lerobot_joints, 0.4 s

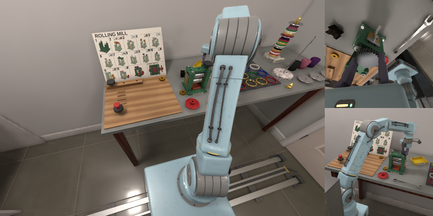R joints 17 30 -17 77 -17 88 163, 549 -260 176, 0 0 -100, -69 -72 0, 48. Torso joints 374. Base. Camera 14 166 556, 61 -16 -78, -25 -97 0
{"j1.pos": 17.2, "j2.pos": 29.9, "j3.pos": -17.3, "j4.pos": 77.0, "j5.pos": -17.1, "j6.pos": 88.3, "j7.pos": 163.0, "grip.pos": 67, "t1.pos": 374.5, "forward.pos": 0.0, "left.pos": 0.0, "turn_left.pos": 0.0}

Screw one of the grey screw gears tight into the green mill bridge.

{"j1.pos": 17.2, "j2.pos": 30.0, "j3.pos": -17.3, "j4.pos": 77.0, "j5.pos": -17.1, "j6.pos": 88.3, "j7.pos": 163.0, "grip.pos": 81, "t1.pos": 374.5, "forward.pos": 0.0, "left.pos": 0.0, "turn_left.pos": 0.0}
